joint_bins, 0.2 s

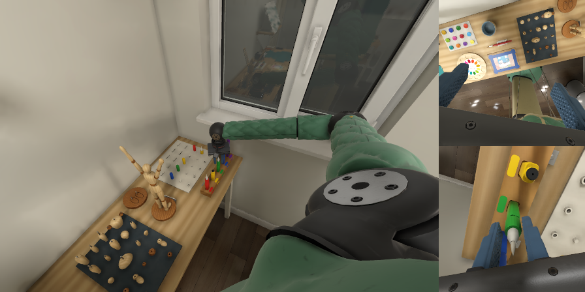R joints 43 64 -67 103 66 -75 -110, 665 -448 897, -1 0 -100, 52 85 0, 28. L joints 144 61 -115 120 123 -99 56, 563 308 1551, 0 0 -100, 0 -100 0, 110. Torso joints 889. Base. Head -37 43. Camera 128 -50 1652, 58 -43 -69, -60 -80 0

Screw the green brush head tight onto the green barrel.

125 128 131 128 125 127 161 41 128 128 128 128 128 128 128 255 128 128 128 128 128 128
